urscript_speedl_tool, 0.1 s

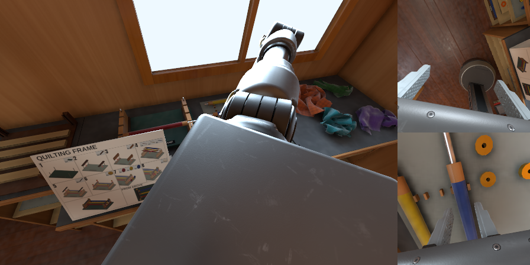R 320 649 715, 0 100 0, 25 0 -97, 37. L -584 282 -161, 0 100 0, 44 0 90, 110. Base. Head -64 53. Camera 700, 0 80 61, 100 0 0

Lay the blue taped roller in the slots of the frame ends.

speedl(in_tool([-0.014, 0.003, 0.061, 0.00, 0.00, 0.00]), a=5) # right
rq_move(169) # right
speedl(in_tool([0.000, 0.000, 0.000, 0.00, 0.00, 0.00]), a=5) # left
rq_move(0) # left
set_base([0.000, 0.000, 0.00])
set_head([0.00, 0.00])
